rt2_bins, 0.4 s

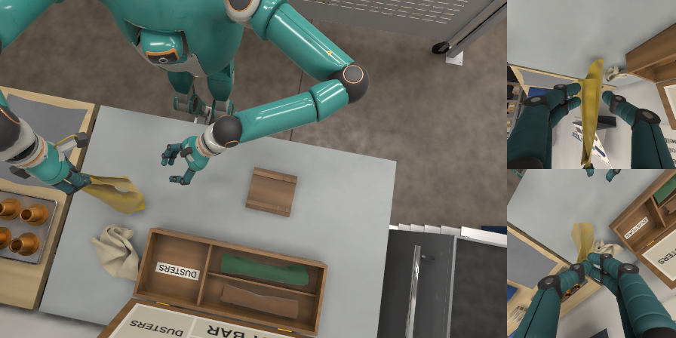R 555 -28 1198, 17 0 -98, 66 75 12, 0, tips 0 -6 145, 12 2 147, -12 2 146. L 477 109 1029, 42 -65 -63, 86 51 4, 30, tips 0 24 146, 12 -23 147, -12 -23 146. Base. Camera 558 356 1804, -16 -3 -99, -20 98 0

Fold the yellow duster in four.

0 128 128 128 135 129 85 255 128 128 128 128 128 128 128 128 128 125 121 124 116 127 126 193 128 128 128 128 128 128 128 128 128 128 128 128
